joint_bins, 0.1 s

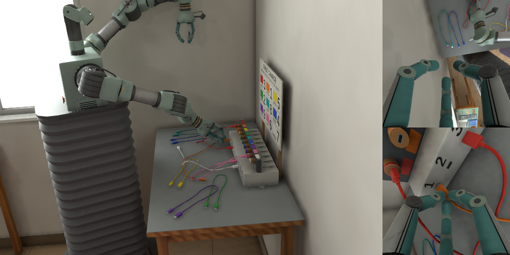R joints 67 4 -111 64 46 -83 -44, 666 -60 40, 72 -26 -64, -60 22 -77, 8, tips 0 -11 147, 11 6 147, -11 7 147. L joints 129 11 -132 44 -84 122 -110, 600 178 528, 0 0 -100, 0 -100 0, 30, tips 0 23 147, 20 -11 147, -20 -11 147. Torso joints 444. Camera -118 -1737 902, 32 86 -39, 93 -37 -7

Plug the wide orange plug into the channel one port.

128 128 128 128 128 128 128 0 128 127 129 129 129 129 127 128 129 128 128 128 128 128 128 128 55 128 128 128 128 128 128 128 128 128 128
